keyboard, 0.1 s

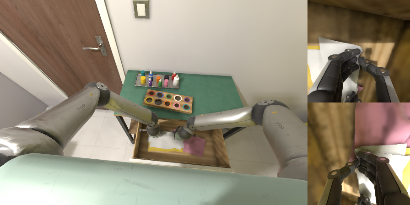R 180 841 287, 3 95 30, -8 31 -95, 0, tips 0 -8 144, 23 5 145, 0 9 147, -23 5 145. L 6 841 307, 4 95 30, 8 -31 95, 0, tips 0 7 144, 23 -5 145, 0 -11 147, -23 -5 145. Base. Head 5 56. Camera 1491, 0 83 56, 100 0 0

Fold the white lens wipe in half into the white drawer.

L> w1 thumb 0 3 1 middle 0 -1 0 ring 0 -1 1
